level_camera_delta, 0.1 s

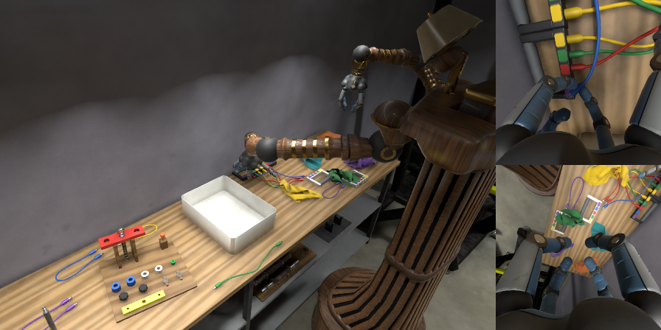R 581 683 1676, 0 100 0, -41 0 91, 44, tips 0 -32 178, 31 0 179, 0 31 178, -32 0 179. L 70 1123 1639, 1 97 22, 99 2 -13, 163, tips 0 148 155, 14 -1 177, 0 -34 132, -14 1 177. Base. Camera 1170, 3 54 84, 100 -5 0

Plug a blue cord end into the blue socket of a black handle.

R500500500500500500501t500500500i500500500m500500500r500500500 L507500495499517500499t500500500i485501491m500500500r515499491 B500500500
